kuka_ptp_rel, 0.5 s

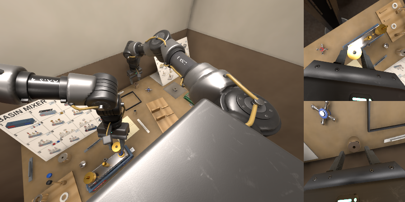R joints 92 23 -126 48 -56 20 123, 695 -366 74, 14 0 -99, 0 100 0, 61. L joints 108 -16 -110 108 -68 35 166, 291 -5 172, -31 31 -90, 71 70 0, 40. Torso joints 754. Base. Camera 107 -49 643, 47 -40 -79, -65 -76 0

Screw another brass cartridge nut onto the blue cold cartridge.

R: PTP_REL {A1 -0.04, A2 -0.08, A3 -0.05, A4 -0.18, A5 0.00, A6 0.11, A7 -0.06}
L: PTP_REL {A1 -1.82, A2 0.17, A3 -0.75, A4 1.09, A5 0.33, A6 -1.94, A7 1.36}
L: GRIP(30.0)
